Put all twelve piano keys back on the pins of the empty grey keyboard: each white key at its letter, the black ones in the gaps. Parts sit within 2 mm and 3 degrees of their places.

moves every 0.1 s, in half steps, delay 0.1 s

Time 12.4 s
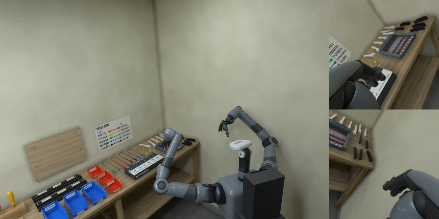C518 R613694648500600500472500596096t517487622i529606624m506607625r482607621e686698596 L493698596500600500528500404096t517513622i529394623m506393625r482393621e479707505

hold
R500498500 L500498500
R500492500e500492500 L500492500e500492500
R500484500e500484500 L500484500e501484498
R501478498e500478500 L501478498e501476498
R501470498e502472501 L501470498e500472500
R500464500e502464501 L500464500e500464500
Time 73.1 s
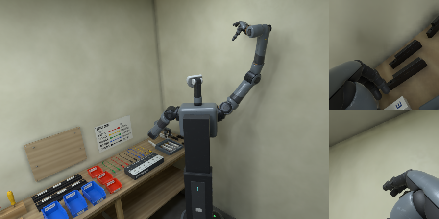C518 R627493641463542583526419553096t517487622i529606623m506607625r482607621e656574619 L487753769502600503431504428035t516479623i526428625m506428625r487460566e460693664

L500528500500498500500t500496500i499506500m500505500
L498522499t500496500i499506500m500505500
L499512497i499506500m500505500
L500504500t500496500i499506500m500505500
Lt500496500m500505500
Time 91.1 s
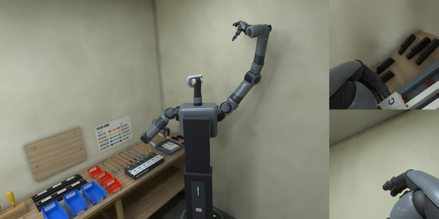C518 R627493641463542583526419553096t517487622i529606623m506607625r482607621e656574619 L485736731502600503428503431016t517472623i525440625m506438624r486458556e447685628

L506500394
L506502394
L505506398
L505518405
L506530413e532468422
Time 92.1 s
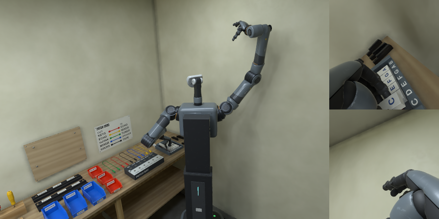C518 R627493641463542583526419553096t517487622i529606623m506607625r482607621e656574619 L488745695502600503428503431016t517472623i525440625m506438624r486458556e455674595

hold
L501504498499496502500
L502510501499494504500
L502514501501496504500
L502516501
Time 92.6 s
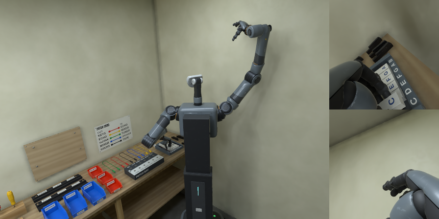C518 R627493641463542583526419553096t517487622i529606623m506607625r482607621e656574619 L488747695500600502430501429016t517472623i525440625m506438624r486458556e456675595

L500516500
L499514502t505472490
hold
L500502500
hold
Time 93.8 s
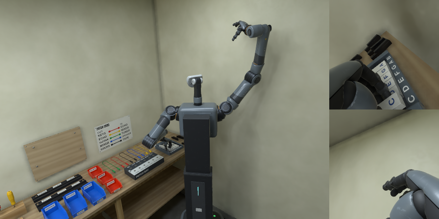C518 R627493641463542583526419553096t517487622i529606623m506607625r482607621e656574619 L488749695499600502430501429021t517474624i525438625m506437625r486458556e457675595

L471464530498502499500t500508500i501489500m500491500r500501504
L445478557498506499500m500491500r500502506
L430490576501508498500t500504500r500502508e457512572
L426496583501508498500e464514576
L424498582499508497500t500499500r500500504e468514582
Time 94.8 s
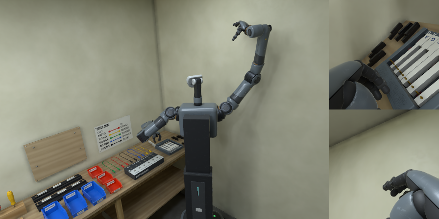C518 R628493641463542583526419553096t517487622i529606623m506607625r482607621e655574619 L456743730503600502422503438037t517481623i526427625m506427624r487460567e442679633

L464546538
L487544515
L498528499501500503500
hold
hold
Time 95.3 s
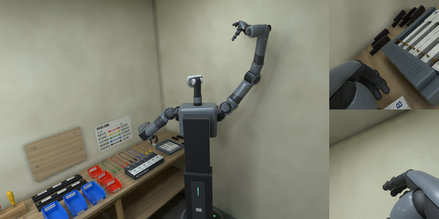C518 R627493641463542583526419553096t517487622i529606623m506607625r482607621e655574619 L449753737502600502420503440037t517480623i526427625m506427624r487460567e444682641

L500500500500500500500
hold
L500502500t500497500i500504500m500503500
L500514500t500495500i499506500m500505500
L501524498i499506500
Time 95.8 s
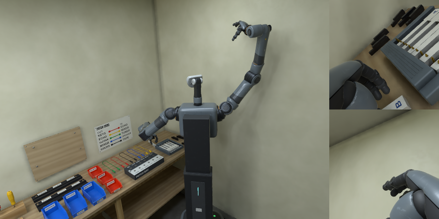C518 R627493641463542583526419553096t517487622i529606623m506607625r482607621e655574619 L449753737502600502420503440036t517480623i526427625m506427624r487460567e444682641

L500526500t500496500i499506500m500505500
L499522502t500496500i499507499m500505500
L499512502i499506499m500505500
Lt500496500i499506500m500505500
L501500498t500501500i500499500m500505500
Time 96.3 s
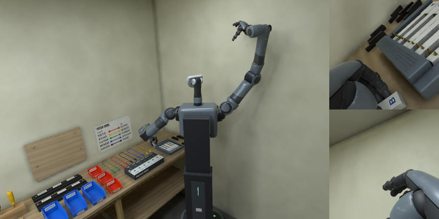C518 R627493641463542583526419553096t517487622i529606623m506607625r482607621e655574619 L449758737502600502420503440021t517474623i525437624m506435625r487460567e446684642

Li500499500m500505500
Lt501489497i500505498m500504498r500500499
L500498500t502477494i499511497m500507496r500500497
L499482502t503469489i499515495m500511494
L500462500t503472490r500500497
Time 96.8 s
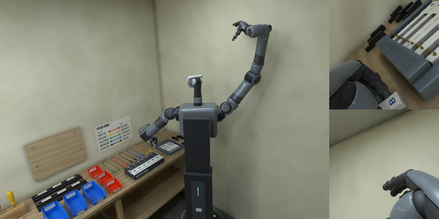C518 R627493641463542583526419553096t517487622i529606623m506607625r482607621e655574619 L449758737502600502420503440017t517472623i525439625m506438624r487460565e445684642

L505436497i499516495m500513494r500500497
L516416495500498500500r500500497
L542422487500496500500r500500497
L568438481500496500500
L589464475501496498500r500499497
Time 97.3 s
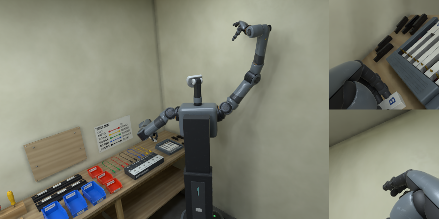C518 R627493641463542583526419553096t517487622i529606623m506607625r482607621e655574619 L456740735502600502422503438016t516471623i525439625m506438624r487460560e441678634

L597484474501496498500
L600496472500494500500
L600498472500494500500t504473490i499516494r500499498
L598500472500494500500
L598498472500496500500
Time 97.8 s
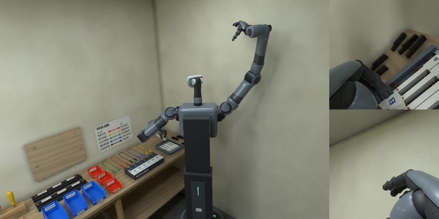C518 R627493641463542583526419553096t517487622i529606623m506607625r482607621e655574619 L479737729501600502424503435016t516471623i525439625m506438624r487459558e443680627

L600500472501496498500
L597504474501496498500
L593518474500496500500
L582530477500496500500
L551536486
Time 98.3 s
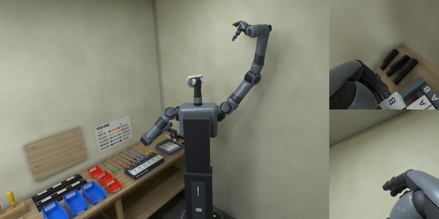C518 R627493641463542583526419553096t517487622i529606623m506607625r482607621e655574619 L508739721501600502427502431016t516471623i525439625m506438624r487458556e452689624

L523536493
L507524498
L500508500
hold
hold
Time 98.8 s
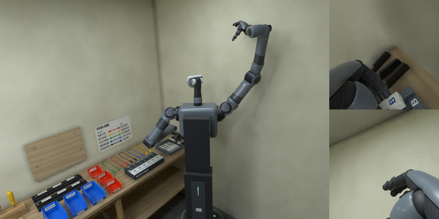C518 R627493641463542583526419553096t517487622i529606623m506607625r482607621e655574619 L513745719502600502428503431016t516471623i525439625m506438624r487458556e454691624

L499504502499498496500
L499508502499498491500
L499512502498500493500
L497514501
L497518501
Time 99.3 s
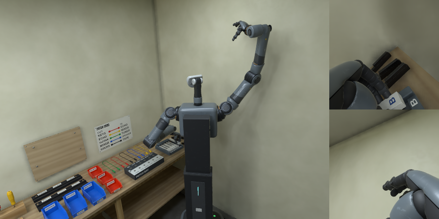C518 R627493641463542583526419553096t517487622i529606623m506607625r482607621e655574619 L513747720506600501428505430016t516471623i525439625m506438624r487458556e454691624

L500518500
L500510500
hold
hold
hold
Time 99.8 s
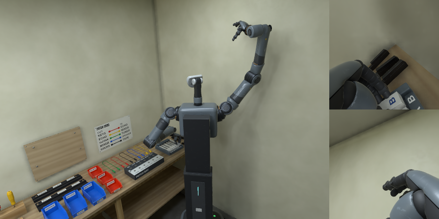C518 R627493641463542583526419553096t517487622i529606623m506607625r482607621e655574619 L513750720506600501428505430016t516471623i525439625m506438624r487458556e455692624

Lt502486496i499508497m500507497
L500500500t500501500i500501500m500501500
L500498500i500499500m500499500
L500496500t500501500i500498500m500498500
L500484500t500501500i500498500m500498500
L504470501t500502500i500497500m500497500
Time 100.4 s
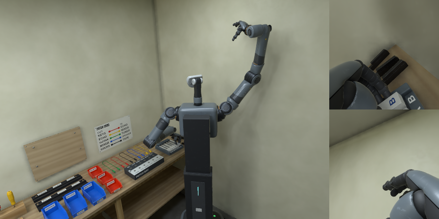C518 R627493641463542583526419553096t517487622i529606623m506607625r482607621e655574619 L513749720506600501428505430021t516474623i525437625m506436625r487458556e454691624

L523464512500496500500t500504500i501494500m500496500r500501504
L547468524501490503500t501502500r500502506e537534521
L566482535501484503500t501500500r500501508e558550528
L575496540501482503500i500499500m500499500e568552536
L570514536503484503500r500500504
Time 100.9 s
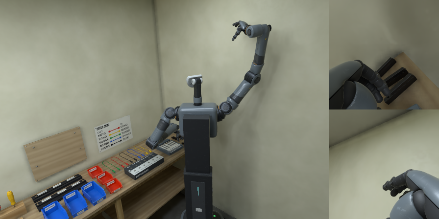C518 R627493641463542583526419553096t517487622i529606623m506607625r482607621e656574619 L522742724505600502433505425029t517477623i526431625m506432625r487460562e461697628

L559528531503486503500
L535534516502492501500
L511532504r500500501
L500520500
hold
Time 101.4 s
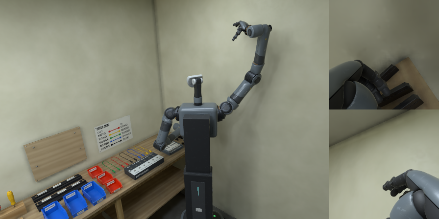C518 R627493641463542583526419553096t517487622i529606623m506607625r482607621e656574619 L535750731502600504441504419028t517476623i526431625m506432625r487460566e474705633

hold
L500500500
L500502500t500498500i500505499m500503500
L498514499t500495500i499507499m500505500
L498526499m500505500
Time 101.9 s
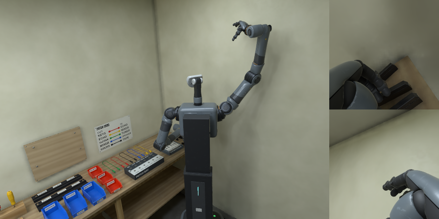C518 R628493641463542583526419553096t517487622i529606623m506607625r482607621e656574619 L534751731503600504441505419025t517475623i525433625m506433625r487460567e474705633

L498528499t500496500i500505500m500505500
L500522500t500496500i500504500m500505500
L500512500i500504500m500505500
Lt500496500i500504500m500506500
Lt500496500i500504500m500506500
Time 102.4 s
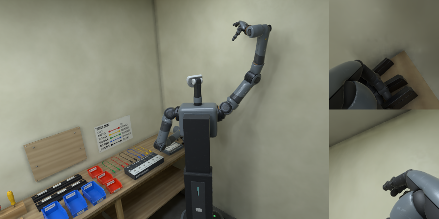C518 R627493641463542583526419553096t517487622i529606623m506607625r482607621e656574619 L534756731503600504441505420011t517468623i525441624m506441625r487460567e474705633

L500496500t500496500i500504500m500506500
L500480500t500501500m500501499
L498458499t500493498i500503499m500503498r500500499
L491432497500502500500t501485495i500505497m500506496r500500497
L477414492500504500500t502480493i499507497m500508496
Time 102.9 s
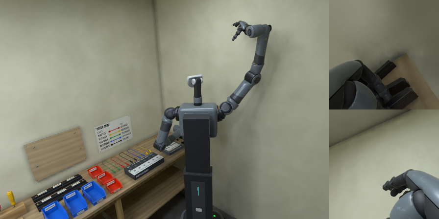C518 R627493641463542583526419553096t517487622i529606623m506607625r482607621e656574619 L534750731503600504441505420007t517468624i524444625m506444625r487460566e472704633

L449424483500506500500r500500497
L423446472500508500500i499509497m500509496r500500497
L406470466500508500500r500500497
L398490464500510500500r500500497e443446445
L398498464498510499500
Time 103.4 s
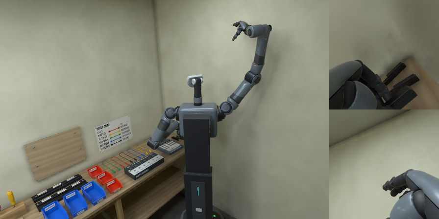C518 R627493641463542583526419553096t517487622i529606623m506607625r482607621e656574619 L516735724503600505436505424005t517465623i524443624m506445625r487460561e457693624

L398500464497510501500r500499497
L400502464499510502500
L398504466500508500500
L400512466500508500500r500499498e480448459
L410522467500506500500e490462467
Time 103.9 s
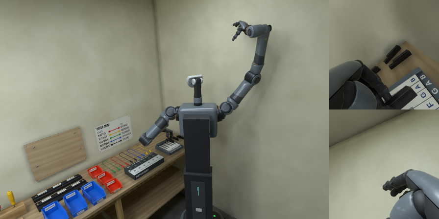C518 R627493641463542583526419553096t517487622i529606623m506607625r482607621e656574619 L491735715503600504430505429005t517466623i524443624m506445625r487459558e447679613

L440532478498504499500e498484482
L470534490
L490522499499502502500
L498508499
hold
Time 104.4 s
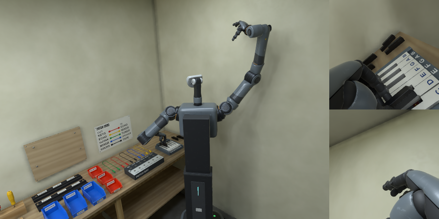C518 R627493641463542583526419553096t517487622i529606623m506607625r482607621e656574619 L476742710504600504427505432005t517466623i524443624m506445625r487458556e446674608

hold
L500504500499508497500
L501508503499514496500
L501508504499510496500
L499508502
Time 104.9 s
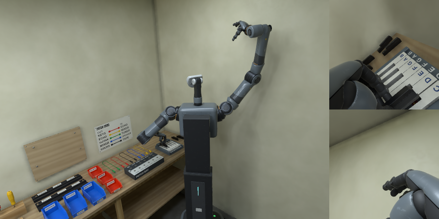C518 R627493641463542583526419553096t517487622i529606623m506607625r482607621e656574619 L476742710505600503423506436005t517466623i524443624m506445625r487458556e445674610

L500510500
L501512498
L501516498
L500522500
L500522500
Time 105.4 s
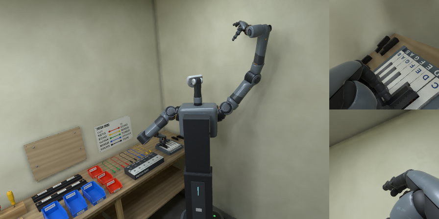C518 R627493641463542583526419553096t517487622i529606623m506607625r482607621e656574619 L476746710506600503423506437005t517466623i524443624m506445625r487458556e446676612

L500520500
L500512500
L500504500
hold
hold
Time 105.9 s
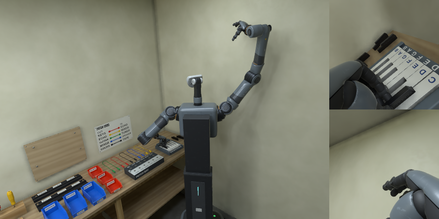C518 R627493641463542583526419553096t517487622i529606623m506607625r482607621e656574619 L476750711506600503423506437005t517465623i524443624m506445625r487458556e446677612

L500500500t501487496i499507497m500507497r500499500
L500498500t500496499i500502499m500502499r500499500
L502496501t500501500i500499500m500499500r500501500
L501494503t500501500i500499500m500499500r500501500
L501480503t500501500i500498500m500498500
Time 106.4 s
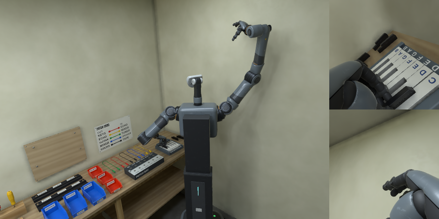C518 R627493641463542583526419553096t517487622i529606623m506607625r482607621e656574619 L476749711506600503423506437008t517468623i524442625m506443625r487458556e446677612

L504464506t500502500i500498500m500498500
L519464532t500506500i501493500m500493500r500500502
L534474562499500502500t500508500i501492500m500490500r500501505
L541486584499498502500t500505500r500502506
L545494591t500501500r500502506
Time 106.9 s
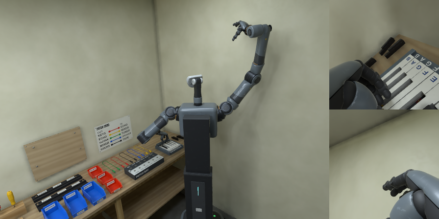C518 R627493641463542583526419553096t517487622i529606623m506607625r482607621e656574619 L483742722505600502423506437024t517474623i525434624m506434625r487459561e444679622

L547498594502496501500r500500505
L548498590502496501500r500500504
L548498588502496501500
L548500588501496503500
L548500590501496503500
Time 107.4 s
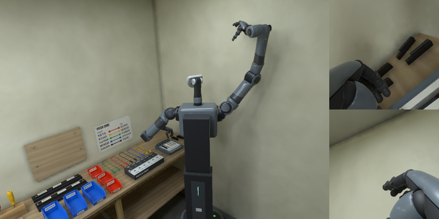C518 R627493641463542583526419553096t517487622i529606623m506607625r482607621e656574619 L494742745504600503425505434025t517474623i525433624m506432625r487460566e447686642

L547504592502496501500
L545514587
L538526574502498501500
L523534544
L509536516
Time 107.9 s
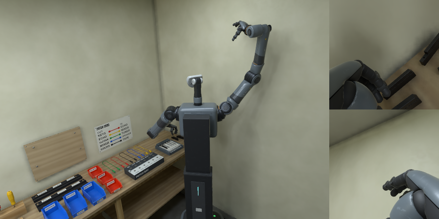C518 R628493641463542583526419553096t517487622i529606623m506607625r482607621e656574619 L506747768503600503426504433024t517473623i525433624m506432625r487460566e460691667

L500524500
hold
hold
hold
L502514501t500498500i500502500m500504499
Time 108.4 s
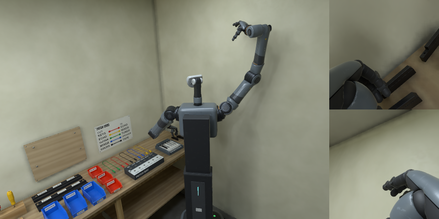C518 R627493641463542583526419553096t517487622i529606623m506607625r482607621e656574619 L506750768503600504426505432024t517473623i525433624m506432625r487460566e461692667

L500526500t500495500i500504500m500506499
L500528500i500504500m500506500
L498522499t500496500i500504500m500505500
L498512499t500496500i500504500m500505500
Lt500496500i500505500m500505500
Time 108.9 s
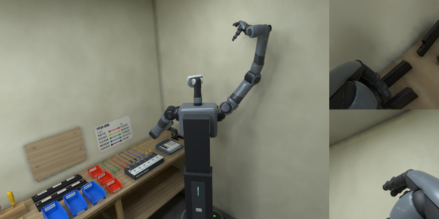C518 R627493641463542583526419553096t517487622i529606623m506607625r482607621e656574619 L506756768503600504427505432012t517468623i525438625m506440625r487460566e463693667

Lt500496500i500505500m500505500
L502496501t500498500i500505500m500503500
L500480500t500501500m500499500
L498460499t500493498i500503499m500503498
L494434492t501485495i500505498m500507497r500500497
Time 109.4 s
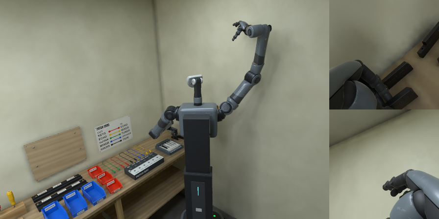C518 R627493641463542583526419553096t517487622i529606623m506607625r482607621e656574619 L506751768503600504426505432008t517467624i524443625m506442625r487460566e461692667

L492418480t502480493i499507497m500509496e473488480
L479426455r500500497
L467444430i499509497m500509496r500500497
L460468413r500500497
L456486405r500500497
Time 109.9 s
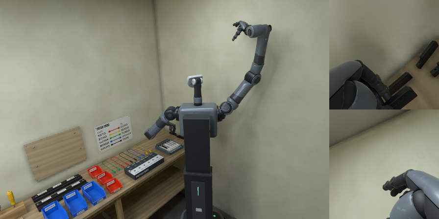C518 R627493641463542583526419553096t517487622i529606623m506607625r482607621e656574619 L500735754503600504427505432005t517465623i524443625m506444625r487460562e451688653

L456498405
L454502404r500499497
L456502405
L457504403498498499500
L459512410r500499498e502472406
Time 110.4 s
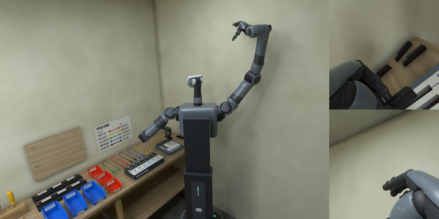C518 R627493641463542583526419553096t517487622i529606623m506607625r482607621e655574619 L489734731503600504427505432005t517465623i524443625m506444625r487459558e444682631

L462522420e509476417
L474530445
L488534473
L494524492
L498510499
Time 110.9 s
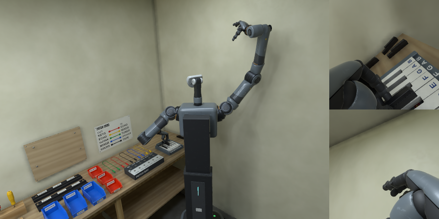C518 R627493641463542583526419553096t517487622i529606623m506607625r482607621e656574619 L482741715504600504427505432005t517465623i524443625m506444625r487458556e446677613

hold
hold
L500504500499508497500
L500508500498512493500
L499508502497508495500
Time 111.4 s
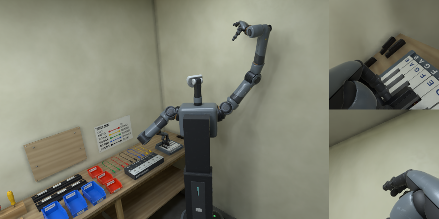C518 R627493641463542583526419553096t517487622i529606623m506607625r482607621e656574619 L482742715506600503424506435005t517465623i524443625m506444625r487458556e445677615

L499506502
L500510500
L500514500
L500514500
L500514500
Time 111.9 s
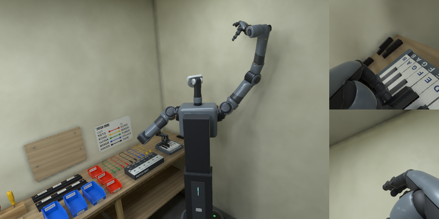C518 R627493641463542583526419553096t517487622i529606623m506607625r482607621e656574619 L482746715507600502423506436005t517465623i524443625m506444625r487458556e445678616

L500516500
L500516500
hold
hold
hold
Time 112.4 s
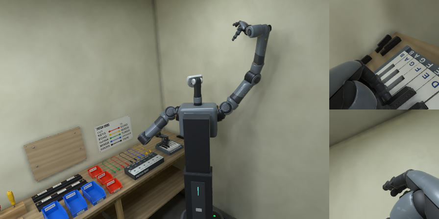C518 R627493641463542583526419553096t517487622i529606623m506607625r482607621e656574619 L482749715507600502423506436005t517465623i524443625m506444625r487458556e446679617

Lt501491497i500505498m500504498
L502498501t501500500i500501500m500501500
L502496501t500501500i500499500m500499500
L502494501t500501500i500498500m500498500
L502480501t500501500i500497500m500497500
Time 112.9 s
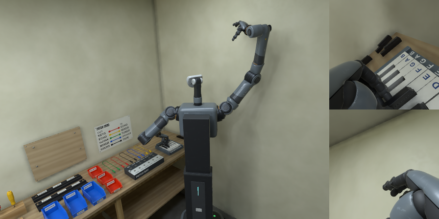C518 R627493641463542583526419553096t517487622i529606623m506607625r482607621e656574619 L482748716507600502423506436009t517467624i525441625m506442625r487458556e446679617

L508468503t500502500i500497500m500497500
L535470514t500508500i501492500m500491500r500501504
L564480528502500501500t500506500r500501505
L585490535r500501505
L593496538500498500500r500501506
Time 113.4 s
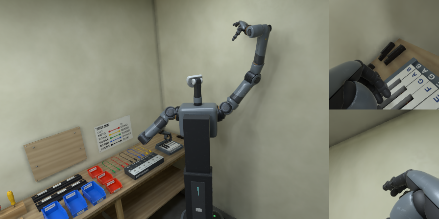C518 R627493641463542583526419553096t517487622i529606623m506607625r482607621e656574619 L494742721506600502423506436024t517473624i525433625m506433625r487459561e446682622

L595498538501498503500r500500505
L593498538r500500504
L591498537502498501500e545552553
L591500537r500500501e552552553
L593502538502498501500
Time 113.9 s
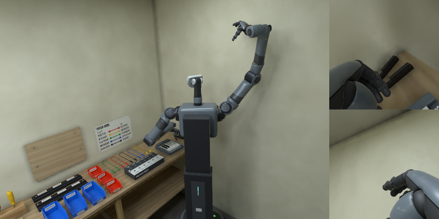C518 R627493641463542583526419553096t517487622i529606623m506607625r482607621e655574619 L519742731505600503424505435025t517474624i525432625m506432625r487460566e456695637

L591504537
L587514536
L575526529499498502500
L545534517
L517534506
